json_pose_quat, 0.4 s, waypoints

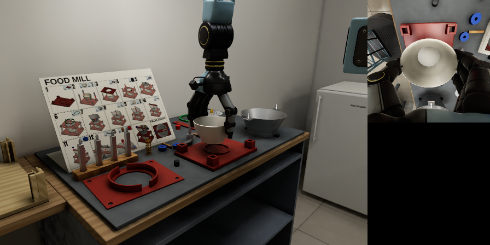R 521 -80 124, 0 0 -100, 93 -36 0, 118, tips 0 -72 175, 30 61 178, 0 70 178, -30 64 178. Base. Camera 174 722 393, 47 -83 -29, -87 -50 0
{"arm": {"position": [0.521, -0.080, 0.124], "rotation": [0.001, -0.825, -0.565, 0.000], "gripper": 0.118, "thumb": [0.000, -0.072, 0.175], "index": [0.030, 0.061, 0.178], "middle": [0.000, 0.070, 0.178], "ring": [-0.030, 0.064, 0.178]}, "base": [0.000, 0.000, 0.000]}

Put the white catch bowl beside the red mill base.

{"arm": {"position": [0.522, -0.081, 0.123], "rotation": [0.002, -0.825, -0.565, -0.002], "gripper": 0.103, "thumb": [0.000, -0.056, 0.177], "index": [0.030, 0.052, 0.178], "middle": [0.000, 0.060, 0.179], "ring": [-0.030, 0.053, 0.178]}}
